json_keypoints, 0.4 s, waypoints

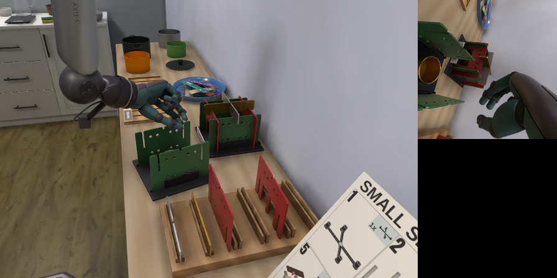R 516 -2 186, 72 -33 -61, 43 90 3, 15, tips 15 32 125, 24 62 125, 6 62 125, -10 40 66, -21 39 59. Camera 365 -628 553, 28 79 -54, 95 -32 3
{"arm": {"points": [428.8, 37.2, 259.3, 508.0, -17.8, 185.7, 523.3, 14.1, 186.9], "thumb": [15.0, 31.8, 124.5], "index": [24.0, 62.3, 125.4], "middle": [6.3, 62.2, 125.0], "ring": [-10.0, 40.4, 65.9], "little": [-21.2, 38.6, 59.1]}}

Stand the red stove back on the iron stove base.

{"arm": {"points": [474.8, -6.3, 258.6, 517.0, -92.2, 184.1, 545.8, -71.5, 185.0], "thumb": [15.4, 31.3, 124.7], "index": [23.6, 61.9, 124.7], "ring": [-10.0, 40.4, 66.2], "little": [-21.1, 38.8, 58.2]}}
